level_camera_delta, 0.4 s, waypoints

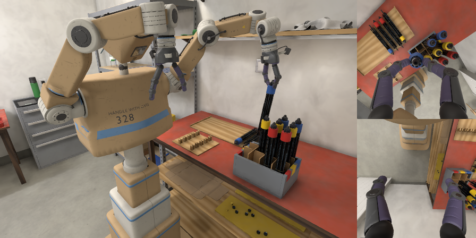R -40 178 680, 0 100 0, 74 0 67, 126, tips 0 -74 146, 0 74 147. L 402 210 861, 21 98 3, 14 0 -99, 25, tips 0 21 145, 0 -21 146. Base. Camera 1447, -1 39 92, 100 4 0

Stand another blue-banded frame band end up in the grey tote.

R500500500 L513500487500506496485t500474489i500538479 B500500500
